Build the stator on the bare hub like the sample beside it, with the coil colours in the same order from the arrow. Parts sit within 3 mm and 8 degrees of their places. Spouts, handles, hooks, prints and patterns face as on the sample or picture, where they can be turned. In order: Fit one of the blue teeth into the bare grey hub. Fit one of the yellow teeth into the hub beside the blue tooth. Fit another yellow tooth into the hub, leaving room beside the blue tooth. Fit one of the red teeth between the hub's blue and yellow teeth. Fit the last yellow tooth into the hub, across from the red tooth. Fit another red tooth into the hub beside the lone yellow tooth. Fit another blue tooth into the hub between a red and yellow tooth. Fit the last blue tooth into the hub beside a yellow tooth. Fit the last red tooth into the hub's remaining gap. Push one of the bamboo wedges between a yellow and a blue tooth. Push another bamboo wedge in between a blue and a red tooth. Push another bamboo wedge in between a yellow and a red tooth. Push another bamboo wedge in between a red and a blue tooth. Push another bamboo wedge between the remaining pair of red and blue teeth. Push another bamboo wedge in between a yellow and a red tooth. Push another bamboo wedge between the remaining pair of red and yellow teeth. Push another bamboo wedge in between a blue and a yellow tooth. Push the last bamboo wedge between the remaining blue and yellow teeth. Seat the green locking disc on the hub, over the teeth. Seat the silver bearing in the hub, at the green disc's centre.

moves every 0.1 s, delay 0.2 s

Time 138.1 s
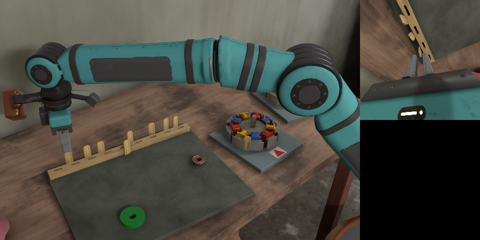C535 R428662446500600500528500404014

R501510499
R501505499
hold
hold
R501499499500500500485
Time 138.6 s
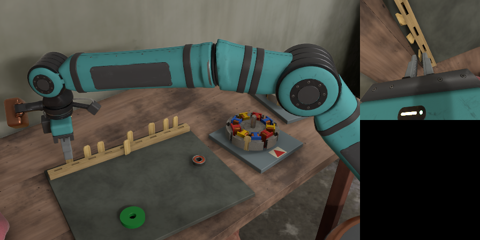C535 R428667446500600500528500404014

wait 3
R501498500
hold
R501497500
R502493500
R502486499
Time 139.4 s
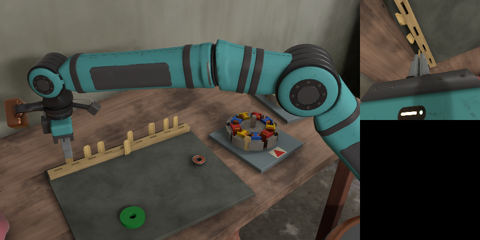C535 R428667446500600500528500404003

R502473499
R504461500
R512451501
R523447502
R538452504
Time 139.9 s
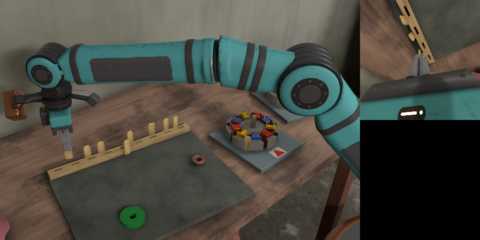C535 R429657446500600500528500404003

R552461505500499500500
R563474507
R569485507
R572492508
R573497508
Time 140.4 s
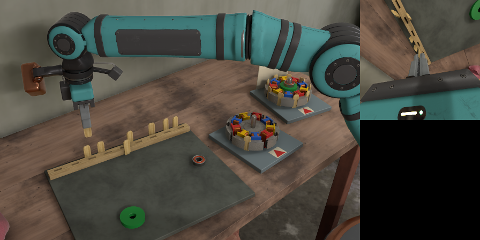C535 R448643448500600500529500404003

R574498508500499500500
R575498508
R575498508
R574498509
R574499508
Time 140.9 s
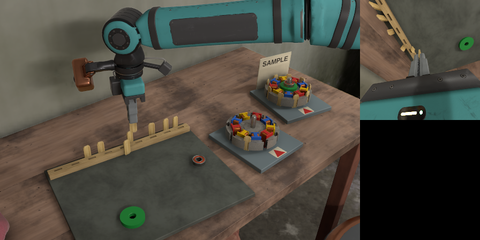C535 R476643452499600500530500405002

R574499508501499500500
R574499508
R574498508
R574498509500499499500
R574498509
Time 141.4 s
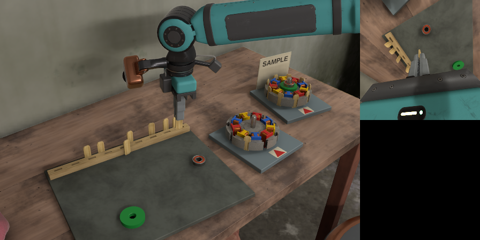C535 R505643455499600500531501405002

R574499508
R574500508500499500500
R573502508
R572506508
R568513508
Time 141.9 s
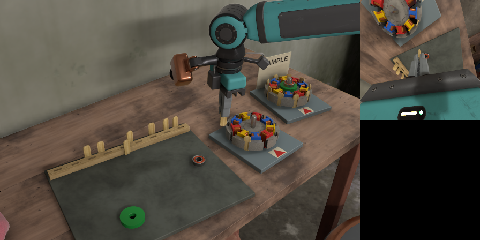C535 R534643458499600500532500405002

R561520507
R547526505500499499500
R532529503
R517526501
R508520501
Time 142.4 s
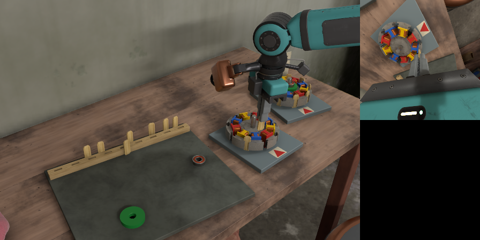C535 R556651461499600500533500405002

R504511500
hold
hold
hold
hold
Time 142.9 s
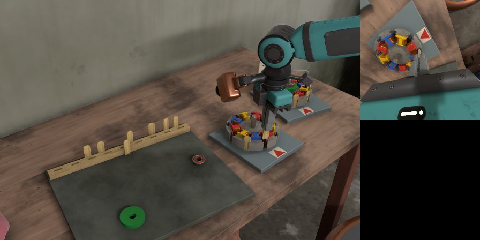C535 R558656461500600500533500406002

R501500500
R501501500
R501503500
R501504499
R501505499
R501505499
R501506500
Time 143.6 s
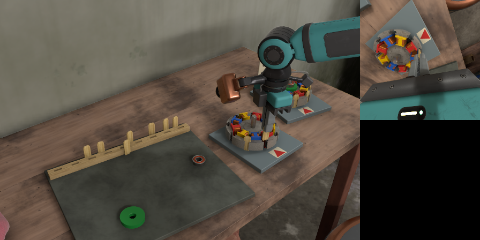C535 R558658461500600500533500406002

R501506500
R501506500
R501507500
R501507500
R501508500
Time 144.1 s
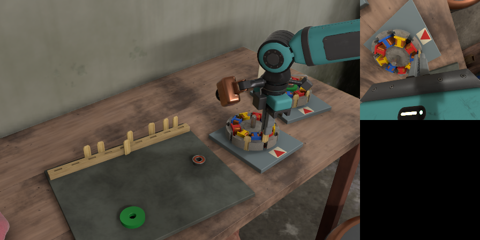C535 R558660461500600500533500406002

R501509499
R501509499
R501508499
hold
R501504500
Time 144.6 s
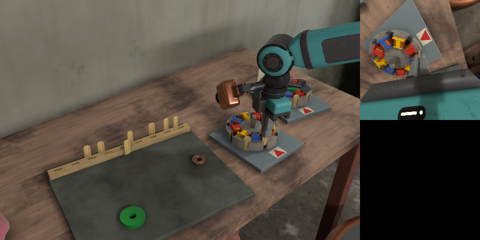C535 R558662461500600500533500406002

hold
hold
R501500500
R501499500500500500512
hold
R501498499
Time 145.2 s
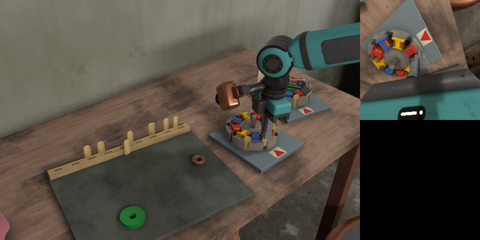C535 R558663461500600500533500406015

hold
R501497499
R501492500
R501487500
R501483500
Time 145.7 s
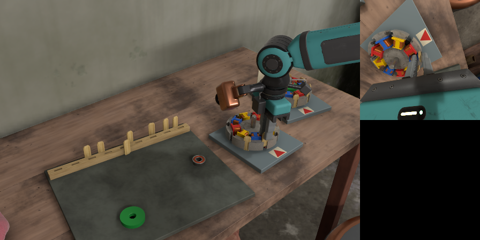C535 R558662461500600500533499406014

R501484499
R502488496
R503493493
R503499492
R503503493
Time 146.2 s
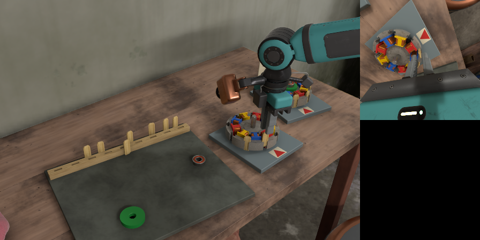C535 R558657461500600500533500406014

R502507496
R502509498
R501511499
R501512499
R501516499
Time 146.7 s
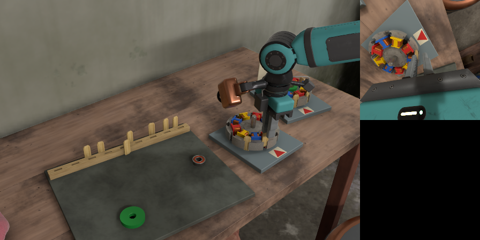C535 R559659459500600500533500406015

R501517500500500500500
R501513500
hold
hold
hold
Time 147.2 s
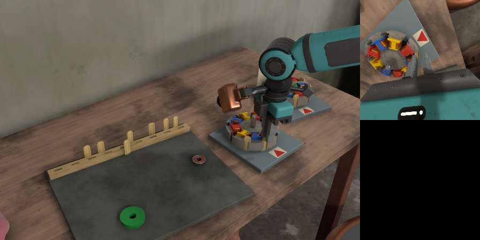C535 R559663459500600500533501406014

R501502499
R501498499
R500493499499499500500
R496489499500498500500
R485485499500497500500
R471485498500496500500
R454489497500496500500
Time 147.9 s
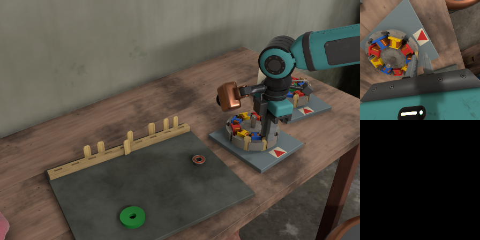C535 R557661459500600500534500406014

R440493496500495500500
R432496495500495500500
R428499495500495500500
R427500494500495501500
R427500495500495501500
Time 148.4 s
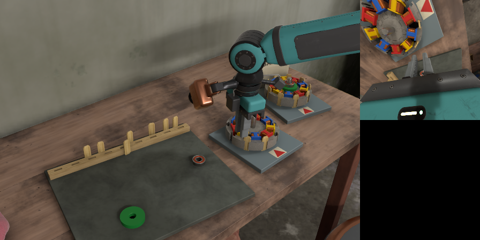C535 R535658457501600500540500408014

R426500494500495501500
R427501495500495501500
R426501494500495501500
R427501495500496501500
R427500494499496500500
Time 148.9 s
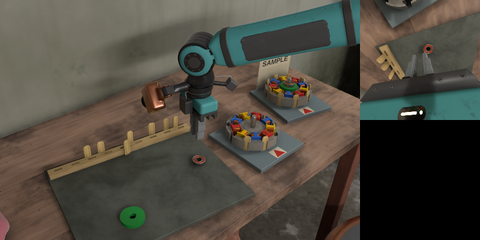C535 R505659456500600500546500411014

R427501494499495500500
R426500495500495501500
R426501494500495501500
R427500495500495501500
R427501495500495501500
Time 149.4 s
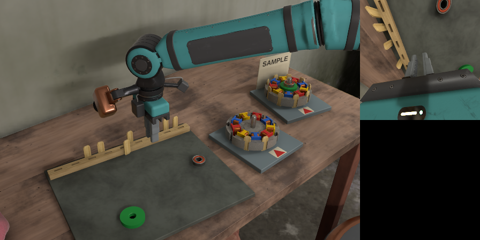C535 R476659454500600500552500415014

R430501495500495500500
R434500495500495501500
R443500496500495501500
R453499496500495501500
R466499497500496500500
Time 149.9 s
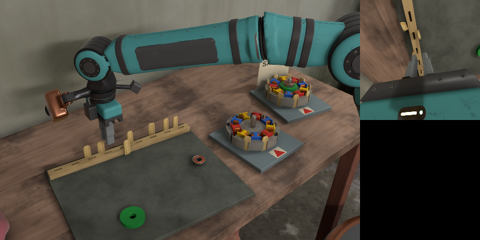C535 R449660453500600500558500418014

R477499498500496500500
R488499499
R495499499500498501500
hold
hold
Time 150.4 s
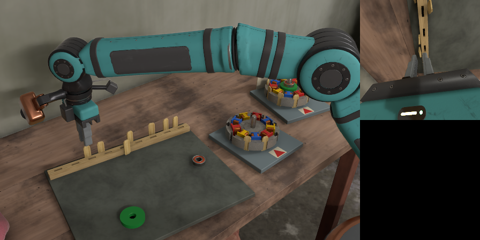C535 R439660452500600500562500421014

hold
R501506500
R500513500
R500517500
R500516500
R501510500
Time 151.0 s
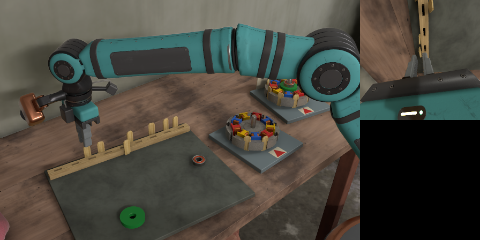C535 R438663452500600500562500422014

hold
hold
hold
R501499499500500500485
hold
